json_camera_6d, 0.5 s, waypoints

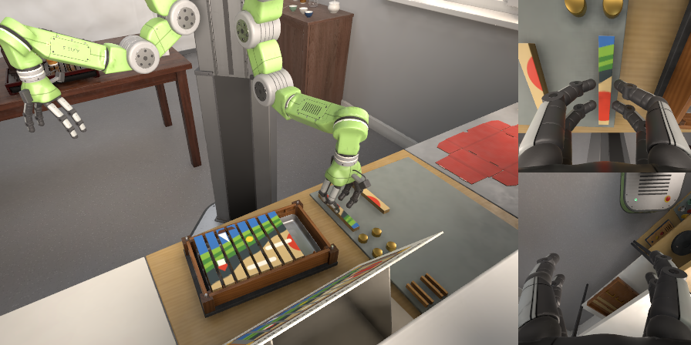R -581 -128 989, 3 79 61, 96 14 -24, 126, tips 18 -74 147, 18 74 147, -18 74 147, -18 -74 147. L 227 86 979, 3 79 61, -89 30 -34, 25, tips 19 21 147, 18 -21 147, -18 -20 147, -18 20 147. Base. Camera 721, -3 -79 -61
{"right": {"position": [-0.581, -0.128, 0.989], "rotation": [0.277, -0.597, 0.753, 0.960, 0.145, -0.239], "gripper": 0.126, "thumb": [0.018, -0.074, 0.147], "index": [0.018, 0.074, 0.147], "middle": [-0.018, 0.074, 0.147], "ring": [-0.018, -0.074, 0.147]}, "left": {"position": [0.227, 0.086, 0.979], "rotation": [0.457, 0.534, -0.711, -0.889, 0.304, -0.342], "gripper": 0.025, "thumb": [0.019, 0.021, 0.147], "index": [0.018, -0.021, 0.147], "middle": [-0.018, -0.020, 0.147], "ring": [-0.018, 0.020, 0.147]}, "base": [0.000, 0.000, 0.000]}

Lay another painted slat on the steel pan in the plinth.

{"right": {"position": [-0.581, -0.128, 0.989], "rotation": [0.277, -0.597, 0.752, 0.960, 0.145, -0.239], "gripper": 0.126, "thumb": [0.018, -0.074, 0.147], "index": [0.018, 0.074, 0.147], "middle": [-0.018, 0.074, 0.147], "ring": [-0.018, -0.074, 0.147]}, "left": {"position": [0.227, 0.100, 0.991], "rotation": [0.456, 0.534, -0.712, -0.889, 0.306, -0.341], "gripper": 0.026, "thumb": [0.019, 0.021, 0.147], "index": [0.018, -0.021, 0.147], "middle": [-0.018, -0.020, 0.147], "ring": [-0.018, 0.020, 0.147]}, "base": [0.000, 0.000, 0.000]}
